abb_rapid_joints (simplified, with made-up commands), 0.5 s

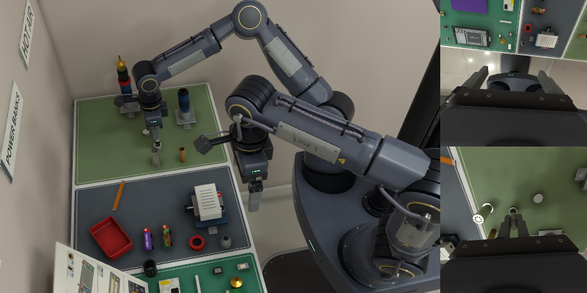R joints 37 42 34 76 -46 69 7, 535 -379 64, 0 0 -100, 0 -100 0, 14. L joints -31 16 11 83 -18 95 42, 373 56 335, 0 0 -100, 0 -100 0, 110. Torso joints 510. Base. Camera 538 574 1059, -14 -65 -75, -98 21 0
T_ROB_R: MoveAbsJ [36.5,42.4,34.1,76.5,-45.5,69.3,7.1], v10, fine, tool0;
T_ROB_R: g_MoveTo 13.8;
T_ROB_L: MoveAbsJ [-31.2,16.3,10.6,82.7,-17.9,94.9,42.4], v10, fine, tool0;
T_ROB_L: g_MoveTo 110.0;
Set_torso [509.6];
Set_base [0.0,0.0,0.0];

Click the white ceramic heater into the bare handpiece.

T_ROB_R: MoveAbsJ [44.0,30.8,36.4,77.8,-38.7,75.4,-2.7], v300, fine, tool0;
T_ROB_R: g_MoveTo 0.0;
Set_base [-0.2,-0.1,0.0];
